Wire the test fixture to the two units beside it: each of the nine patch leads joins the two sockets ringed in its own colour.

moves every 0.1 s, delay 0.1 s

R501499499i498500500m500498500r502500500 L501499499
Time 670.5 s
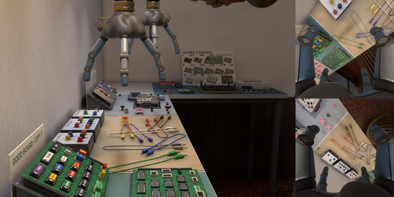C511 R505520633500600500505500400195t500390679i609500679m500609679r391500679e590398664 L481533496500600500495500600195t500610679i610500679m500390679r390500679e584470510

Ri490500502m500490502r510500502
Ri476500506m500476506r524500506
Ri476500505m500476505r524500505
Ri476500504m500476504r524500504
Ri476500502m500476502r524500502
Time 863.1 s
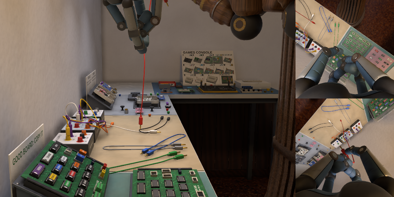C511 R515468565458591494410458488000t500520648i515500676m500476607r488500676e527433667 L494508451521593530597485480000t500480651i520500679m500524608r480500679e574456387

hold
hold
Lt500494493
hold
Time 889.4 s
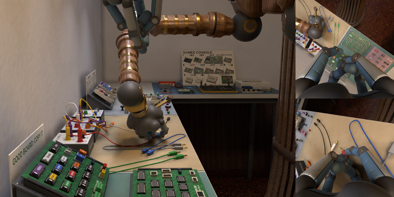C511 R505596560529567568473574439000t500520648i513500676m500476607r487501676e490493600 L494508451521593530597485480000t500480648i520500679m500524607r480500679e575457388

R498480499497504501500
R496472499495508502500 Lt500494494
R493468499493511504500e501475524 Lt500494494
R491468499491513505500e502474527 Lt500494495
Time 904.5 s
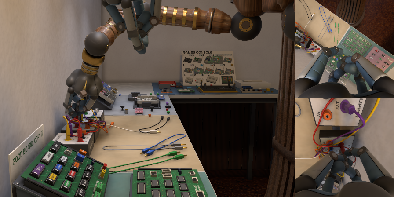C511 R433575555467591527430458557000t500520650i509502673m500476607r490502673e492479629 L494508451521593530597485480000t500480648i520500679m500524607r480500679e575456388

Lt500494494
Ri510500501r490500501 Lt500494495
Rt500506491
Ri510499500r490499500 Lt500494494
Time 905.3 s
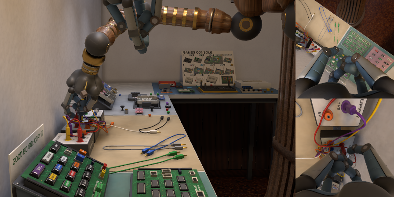C511 R433575555467591527430458557000t500520648i523502674m500476607r476501674e492479629 L495508451521593530597485480000t500480650i520500679m500524608r480500679e575456388

Rt500505495i497499502r504499502
Rt500505495
Lt500494494
Ri500500501 Lt500494495
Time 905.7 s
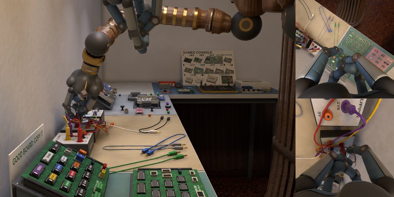C511 R433575555467591527430458557000t500520650i520500678m500476607r480500678e492479629 L495508451521593530597485480000t500480648i520500679m500524607r480500679e575456388

Rt500506492 Lt500494495
Rt500506491
R501500501501500502500
R501501501503499504500t500506493 Lt500494491
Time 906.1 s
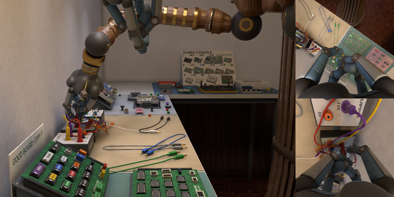C511 R433575555466590527430457557000t500520647i520500679m500476607r480500678e492479629 L494508451521593530597485480000t500480650i520500679m500524608r480500679e575456387

R502503500504498506500
R503505500505498507500t500506494
R503504500505498507500t500506495e498499486 Lt500494493
R503503500505499506500t500505495e498500486
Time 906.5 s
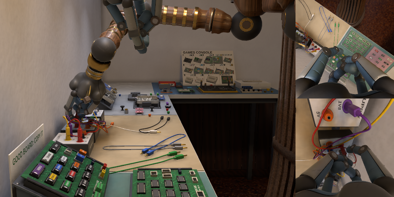C511 R434576554458585532433448552000t500521648i520500679m500476607r481500678e492479626 L495508451521593530597485480000t500480648i520500679m500524607r480500679e575456387

R502502500503499504500t500505496 Lt500494494
Lt500494494
Rt500506492 Lt500494495
hold
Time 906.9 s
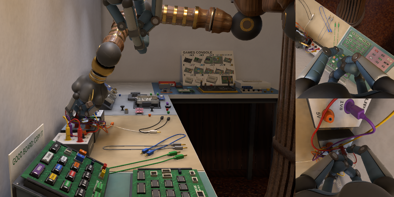C511 R434577554454582534435442549000t500521648i520500679m500477607r481500678e492478623 L494508451521593530597485480000t500480650i520500679m500524607r480500679e575456388

hold
R501500501 Lt500494491
Rt500505494i483500492r517500491
Rt500505495i480500488r520500488 Lt500494491
Ri480500488r520500488
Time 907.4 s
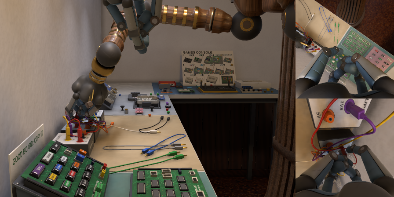C511 R434577554454582534435442549000t500521647i514500676m500476606r486500676e491478623 L495508451521593530597485480000t500480648i520500679m500524607r480500679e575456387

Rt500505496i481500487r519500487 Lt500494494
Rt500505496i481500487
Lt500494495
Rt500506493
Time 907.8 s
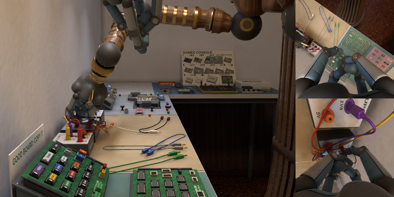C511 R433577554454582534435443549000t500521648i513500676m500476607r487500675e491478623 L494508451521593530597485480000t500480650i520500679m500524607r480500679e575456387

Lt500494494
hold
Lt500494491
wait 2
R501496501 Lt500494493
R502492501
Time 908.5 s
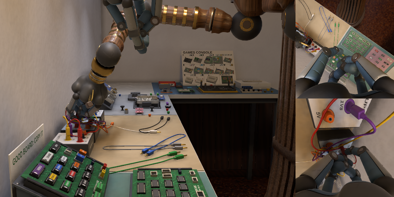C511 R433577554454582534435443549000t500521647i513500676m500476606r487500675e492478623 L494508451521593530597485480000t500480648i520500679m500524607r480500679e575456387

R502487501 Lt500494494
R502482500e501491498 Lt500494494
R502480501e501489497 Lt500494495
R501482501e501492498
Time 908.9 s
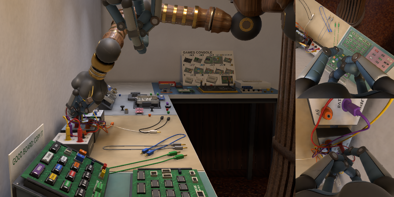C511 R434572554454582534434443549000t500520648i507499672m500476607r493499672e492474624 L495508451521593530597485480000t500480650i520500679m500524607r480500679e575456387

R500486501i486502490e501495499
Rr512501491 Lt500494491
Rt500506493
Rt500506494 Lt500494491
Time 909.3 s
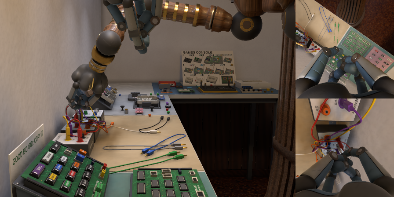C511 R434568554454582534435443549000t500520648i507500672m500476607r493500671e493472624 L495508451521593530597485480000t500480649i520500679m500524608r480500679e575456388

Rt500505495i508500506r491500507
Ri513500507r487500508 Lt500494494
Ri512500506
Rt500506494 Lt500494495
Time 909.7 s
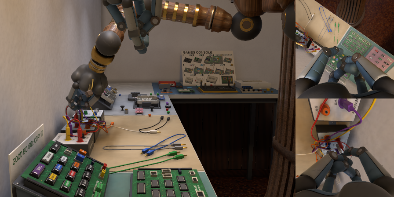C511 R434568554454582534435443549000t500520650i515500677m500476607r485500677e493473624 L495508451521593530597485480000t500480649i520500679m500524607r480500679e575456388

Rt500506492
Rt500506491 Lt500494494
hold
Rt500506493 Lt500494491
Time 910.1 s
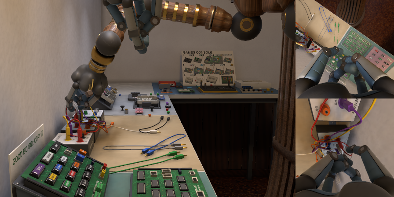C511 R434568554454582534435443549000t500520648i520500679m500476607r481500679e493473624 L494508451521593530597485480000t500480649i520500679m500524608r480500679e575456388

hold
Rt500506494
Rt500506495 Lt500494493
Rt500505495
Lt500494494
R501499501500499500500 Lt500494494
R501499501500496499500t500506492 Lt500494495
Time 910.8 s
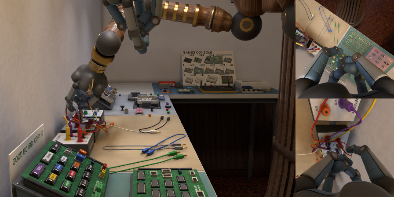C511 R434568554454582534434443549000t500520649i520500679m500476607r481500679e493473624 L494508451521593530597485480000t500480650i520500679m500524607r480500679e575456388

R501498502499493499500t500506491
R501498503499492499500
R501498503499491498500t500506493 Lt500494491
R502499502499490498500
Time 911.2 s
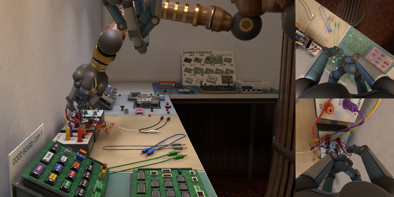C511 R434568554452583528428445541000t500520647i520500679m500476607r481500679e494472629 L495508451521593530597485480000t500480650i520500679m500524608r480500679e575456388

R501499502498490498500t500506494e503497512 Lt500494491
R501498502498490498500t500506495
R501498502499490498500
R501499503499491498500t500505495 Lt500494494
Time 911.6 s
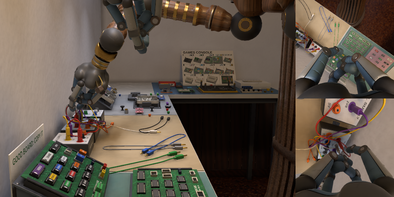C511 R434568555451585520421447531000t500520650i520500679m500476607r481500679e495470634 L495508451521593530597485480000t500480648i520500679m500524607r480500679e575456387

R501498502499491498500t500506494 Lt500494495
R501498502499490498500t500506491 Lt500494495
R501499502499490499500
R500500503499490499500e503499509
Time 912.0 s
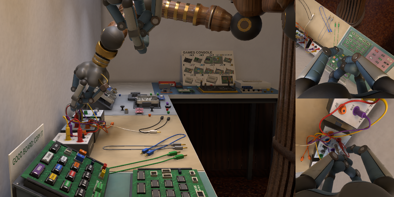C511 R434567555451587511415450518000t500520648i520500679m500476607r481500679e497470641 L494508451521593530597485480000t500480650i520500679m500524608r480500679e575456387

R501499502500490498500 Lt500494491
R501499502500491498500
R501500502499491498500t500506494
R501500502499490498500t500506495 Lt500494493
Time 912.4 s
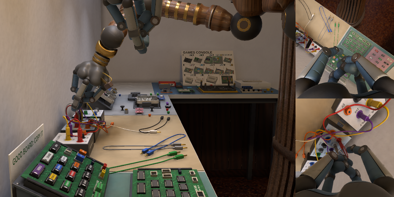C511 R434567555453588503412453506000t500520648i520500679m500476607r481500679e499469646 L495508451521593530597485480000t500480648i520500679m500524607r480500679e575456387

R501499503500490498500
R501499502500490498500t500506495 Lt500494494
R500500501500490498500t500506494e502501506 Lt500494494
R500500502500491498500t500506491 Lt500494495
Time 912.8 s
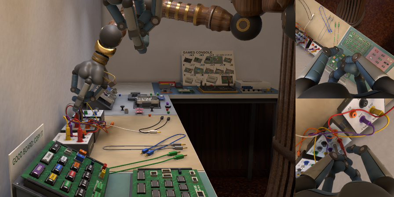C511 R434568555456589496411455492000t500520650i520500679m500477607r481500679e500469650 L495508451521593530597485480000t500480650i520500679m500524607r480500679e575456387

R501500502500491498500
R501501502500490499500
R500501502500490499500 Lt500494491
R500500502500490498500
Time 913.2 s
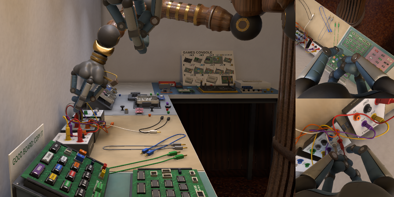C511 R433568555459591490412458478000t500520648i520500679m500476607r481500679e501470653 L494508451521593530597485480000t500480650i520500679m500524608r480500679e575456387

R501500501500490498500t500506494e501503504 Lt500494491
R501501502500491499500t500506495
R500502502500491499500 Lt500494494
R500502502500490498500t500506494
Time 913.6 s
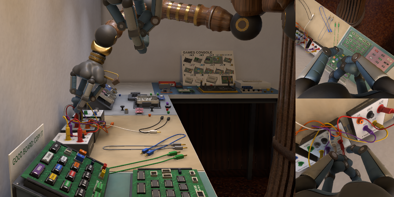C511 R434569555463592485415460465000t500520650i520500679m500476607r481500679e502471656 L495508451521593530597485480000t500480648i520500679m500524607r480500679e575456387

R500502502500490499500e500504502 Lt500494495
R501503501500490499500t500506491
R501503501501490499500 Lt500494494
R500503501501490499500
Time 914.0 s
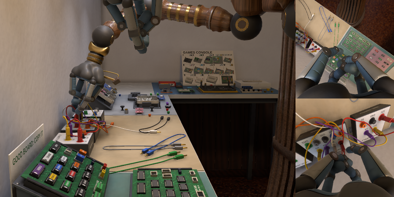C511 R434570555467592481421462452000t500520648i520500679m500476607r481500679e503472657 L495508451521593530597485480000t500480650i520500679m500524608r480500679e575456387

R500504501500491499500 Lt500494491
R500505502500491499500
R500505502500490499500t500506494
R500506502500490499500t500506495 Lt500494493
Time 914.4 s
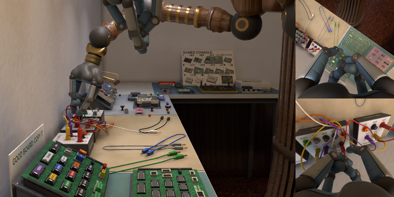C511 R433572555472593477429463440000t500520648i520500679m500476607r482499678e503475659 L495508451521593530597485480000t500480648i520500679m500524607r480500679e575456387

R500506502500490499500e499510501
R500507502500490500500t500506494e499508500 Lt500494494
R500507502500490500500 Lt500494494
R500507502500491500500t500506491 Lt500494495
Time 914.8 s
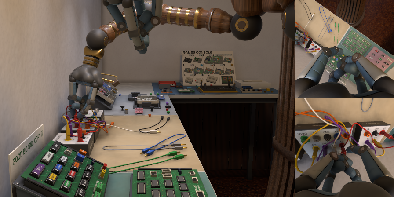C511 R433575555476593473439464430000t500520650i520500679m500476607r483500678e503478660 L495508451521593530597485480000t500480650i520500679m500524607r480500679e575456387

R500506502499493500500
R501505501499496499500
R501503501500498499500 Lt500494491
hold
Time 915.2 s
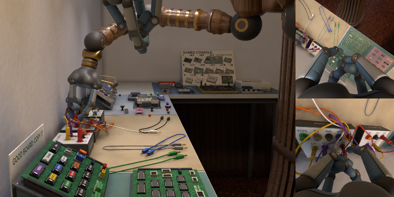C511 R433576555478593472444464425000t500521647i520500679m500476606r481500679e503481660 L494508451521593530597485480000t500480650i520500679m500524608r480500679e575456387

Rt500505495 Lt500494491
Rt500505496
Rt500505496 Lt500494494
Rt500505496i490500499r510500498
Ri480500488r520500488 Lt500494495
Rt500506493i480500488r520500488
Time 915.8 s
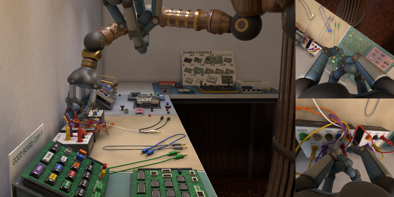C511 R433576555478593472444464425000t500520648i516500679m500476607r484500679e503481660 L495508451521593530597485480000t500480649i520500679m500524607r480500679e575456387

Rt500506492i480500487r520499487 Lt500494494
Ri481499487r519499487
Rr519498487 Lt500494491
Rt500505494i481499487
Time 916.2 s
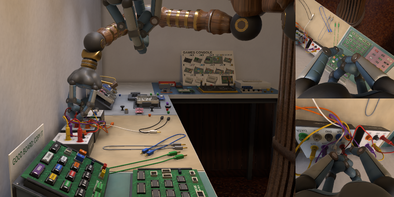C511 R433577555479593472444464425000t500521647i513500677m500476606r488501676e503481660 L494508451521593530597485480000t500480650i520500679m500524608r480500679e575456387

Rt500505495
Lt500494493
hold
Lt500494494
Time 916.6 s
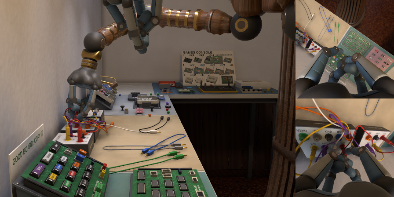C511 R433576555478593472444464425000t500520648i513500676m500475606r488500676e503481660 L494508451521593530597485480000t500480648i520500679m500524607r480500679e575456387

Lt500494494
Lt500494495
hold
R501499501500497500500
R501499501500493500500 Lt500494491
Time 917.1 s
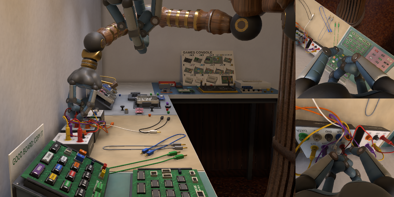C511 R433576555479593471444464425000t500521647i513500676m500476607r488500676e503481660 L494508451521593530597485480000t500480650i520500679m500524608r480500679e575456387

R501499502501491499500
R501499502501491499500 Lt500494491
R501499501501491499500
R501499501501491499500e497505495
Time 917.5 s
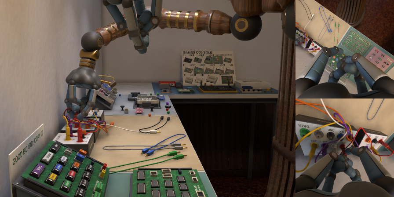C511 R433576555483594470455466418000t500521648i513500676m500476606r488500676e503484660 L494508451521593530597485480000t500480648i520500679m500524607r480500679e575456387

R501499501501490500500 Lt500494494
R501499501501490500500 Lt500494495
R501499501501491499500 Lt500494495
R501499501501491499500
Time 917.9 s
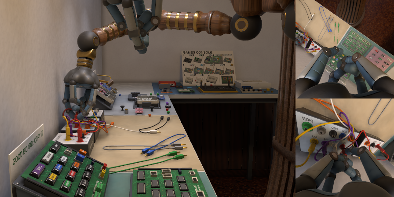C511 R433576555489594469467467411000t500520647i513500676m500476607r488500676e502486659 L494508451521593530597485480000t500480650i520500679m500524607r480500679e575456387

R501499501501490500500
R501499502502490500500e496503492 Lt500494491
R501499501502490500500
R501499501502491500500
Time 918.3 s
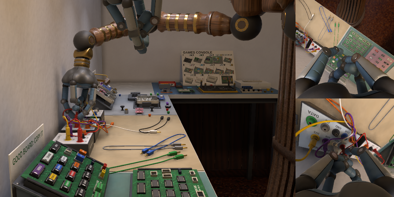C511 R433576555494595470481469407000t500521648i513500676m500476607r488500676e501487657 L494508451521593530597485480000t500480649i520500679m500524608r480500679e575456387

R500499501502491500500 Lt500494493
R500499501501491499500
R501499501501490499500 Lt500494494
R501500501502490500500e496500490 Lt500494494
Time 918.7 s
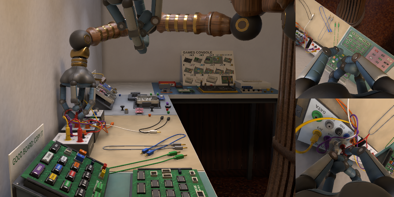C511 R433576555499596471494471404000t500520648i513500676m500476607r488500676e500489655 L495508451521593530597485480000t500480649i520500679m500524607r480500679e575456387

R501500501502491501500 Lt500494495
R501499501502491500500
R501499501502491500500
R501500501502490500500 Lt500494491
